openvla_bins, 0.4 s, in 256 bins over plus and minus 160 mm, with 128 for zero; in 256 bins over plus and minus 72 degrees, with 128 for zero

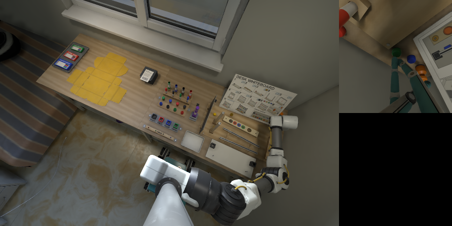R 849 102 1152, 45 17 88, 9 -99 14, 48, tips 0 79 173, -1 9 213, 1 -3 212. Base. Camera 1155, -1 -36 -93

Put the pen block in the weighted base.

128 126 122 129 128 132 67 128 128 128 128 128 128 127 127 128 128 128 128
